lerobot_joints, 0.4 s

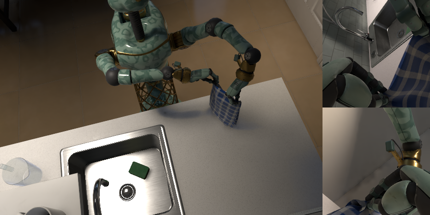R joints 123 -7 83 80 76 14 -136, 351 258 1183, 24 59 -77, 15 77 63, 0, tips 10 35 104, 18 40 104, 5 44 106. L joints 154 30 0 53 7 -76 -87, 458 308 1181, 25 13 -96, -47 88 0, 0, tips 13 -29 104, 18 -40 105, 3 -38 106. Torso joints 706. Camera 874 36 2182, -42 -1 -91, 21 97 -11
{"right_j1.pos": 123.5, "right_j2.pos": -7.3, "right_j3.pos": 82.7, "right_j4.pos": 80.1, "right_j5.pos": 76.4, "right_j6.pos": 14.1, "right_j7.pos": -135.7, "right_grip.pos": 0, "right_thumb_x.pos": 10.2, "right_thumb_y.pos": 35.0, "right_thumb_z.pos": 104.0, "right_index_x.pos": 17.6, "right_index_y.pos": 39.8, "right_index_z.pos": 104.1, "right_middle_x.pos": 4.6, "right_middle_y.pos": 44.1, "right_middle_z.pos": 106.0, "left_j1.pos": 153.8, "left_j2.pos": 30.0, "left_j3.pos": 0.5, "left_j4.pos": 53.1, "left_j5.pos": 7.2, "left_j6.pos": -75.8, "left_j7.pos": -87.1, "left_grip.pos": 0, "left_thumb_x.pos": 12.5, "left_thumb_y.pos": -28.7, "left_thumb_z.pos": 104.2, "left_index_x.pos": 17.9, "left_index_y.pos": -40.3, "left_index_z.pos": 104.9, "left_middle_x.pos": 3.4, "left_middle_y.pos": -37.9, "left_middle_z.pos": 105.7, "t1.pos": 706.2}

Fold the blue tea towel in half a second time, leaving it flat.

{"right_j1.pos": 110.0, "right_j2.pos": -10.5, "right_j3.pos": 84.5, "right_j4.pos": 72.0, "right_j5.pos": 66.1, "right_j6.pos": -2.2, "right_j7.pos": -136.2, "right_grip.pos": 0, "right_thumb_x.pos": 17.3, "right_thumb_y.pos": 66.0, "right_thumb_z.pos": 85.4, "right_index_x.pos": 15.7, "right_index_y.pos": 21.6, "right_index_z.pos": 93.3, "right_middle_x.pos": 4.2, "right_middle_y.pos": 31.6, "right_middle_z.pos": 99.1, "left_j1.pos": 156.1, "left_j2.pos": 33.5, "left_j3.pos": -4.3, "left_j4.pos": 51.1, "left_j5.pos": 4.7, "left_j6.pos": -74.4, "left_j7.pos": -85.4, "left_grip.pos": 1, "left_thumb_x.pos": 17.4, "left_thumb_y.pos": -61.5, "left_thumb_z.pos": 87.2, "left_index_x.pos": 14.9, "left_index_y.pos": -18.1, "left_index_z.pos": 91.8, "left_middle_x.pos": 5.1, "left_middle_y.pos": -27.3, "left_middle_z.pos": 98.6, "t1.pos": 706.2}
